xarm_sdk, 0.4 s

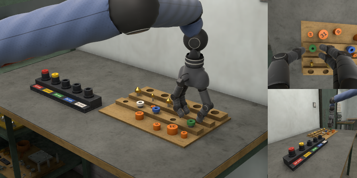R 756 -502 75, 0 5 -100, -11 99 5, 43, tips 0 -34 177, 15 32 178, -15 32 178. Camera -223 -1445 751, 57 72 -39, 78 -63 -4
arm.set_servo_cartesian([756.1, -501.9, 75.2, 176.9, 0.3, -173.7])
arm.set_gripper_position(242)
arm.move_thumb(0.0, -34.0, 176.8)
arm.move_index(15.2, 31.7, 177.7)
arm.move_middle(-15.2, 32.1, 177.6)

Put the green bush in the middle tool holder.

arm.set_servo_cartesian([756.4, -501.7, 59.3, 176.9, 0.3, -173.7])
arm.set_gripper_position(165)
arm.move_thumb(0.0, -25.7, 176.8)
arm.move_index(15.2, 23.5, 178.5)
arm.move_middle(-15.2, 23.8, 178.4)
